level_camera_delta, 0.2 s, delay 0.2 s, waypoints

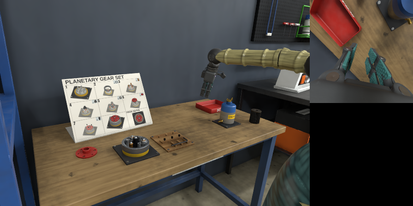R 318 321 1233, -8 96 26, -40 21 -89, 35. Base. Camera 473, 1 31 95, 100 -3 0

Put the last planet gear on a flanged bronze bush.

R586518530481491491500 B500500500
